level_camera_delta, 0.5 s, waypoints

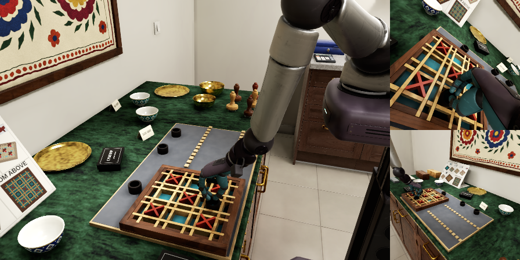R 49 572 685, 0 100 0, -92 0 39, 5, tips 16 39 121, 23 59 124, 6 60 123, -10 40 64, -21 39 58. Base. Camera 643, 0 46 89, 100 1 0

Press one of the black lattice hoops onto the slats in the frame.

R502522500500500500521t499487504i501508502m500506502r500500502l500500502 B500500500
